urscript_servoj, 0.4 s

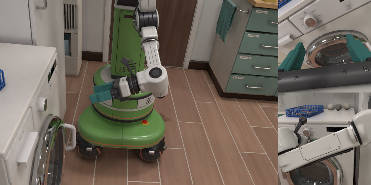R joints 24 -15 -31 81 -78 -88 -50, 601 -134 800, 5 -94 -34, -96 5 -28, 94. Torso joints 543. Camera 1439 -76 1366, -83 9 -54, 4 99 11
servoj([0.4229, -0.2696, -0.5344, 1.4214, -1.3580, -1.5276, -0.8804])
rq_move(0)
set_torso([0.543])

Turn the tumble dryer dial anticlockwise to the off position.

servoj([0.4291, -0.0507, -0.5061, 1.0209, -1.4705, -1.5812, -0.5636])
